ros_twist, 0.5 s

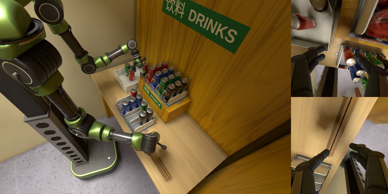R 474 -379 130, 0 0 -100, -71 -70 1, 49, tips 0 -33 145, 12 32 146, -12 33 146. L 533 185 241, 0 -1 -100, 41 -91 0, 73, tips 0 46 146, 12 -44 146, -12 -44 146. Base. Camera 293 -662 1010, 23 60 -77, 96 -29 6

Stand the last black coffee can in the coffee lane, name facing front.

right_twist: {linear: {x: 0.000, y: 0.001, z: 0.000}, angular: {x: 0.00, y: 0.00, z: 0.00}}
right_gripper: {position: 0.049}
right_thumb: {thumb_x: 0.000, thumb_y: 0.000, thumb_z: 0.000}
right_index: {index_x: 0.000, index_y: 0.000, index_z: 0.000}
right_middle: {middle_x: 0.000, middle_y: 0.000, middle_z: 0.000}
left_twist: {linear: {x: 0.135, y: 0.187, z: -0.043}, angular: {x: -0.01, y: -0.01, z: 0.53}}
left_gripper: {position: 0.073}
left_thumb: {thumb_x: 0.000, thumb_y: 0.000, thumb_z: 0.000}
left_index: {index_x: 0.000, index_y: 0.000, index_z: 0.000}
left_middle: {middle_x: 0.000, middle_y: 0.000, middle_z: 0.000}
cmd_vel: {linear: {x: 0.000, y: 0.000}, angular: {z: 0.000}}
